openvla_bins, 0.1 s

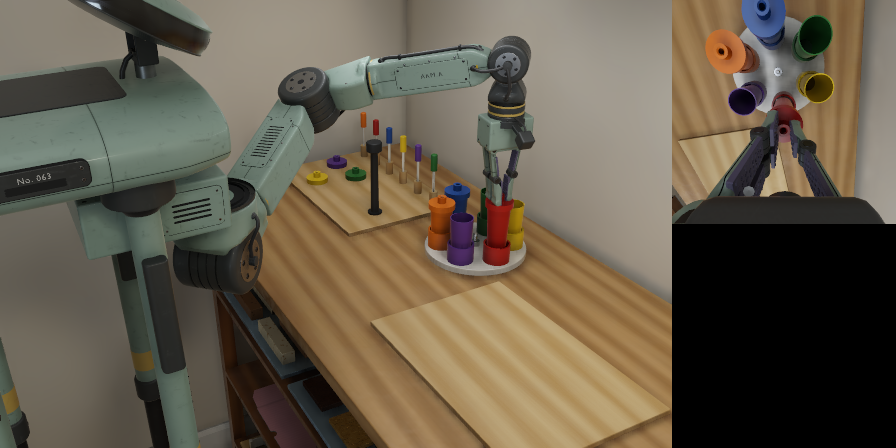R 303 -59 1392, 4 89 46, 96 -16 23, 14. Base. Camera 747, -3 -89 -45

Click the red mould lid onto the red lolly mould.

128 135 132 128 128 128 15 128 128 128
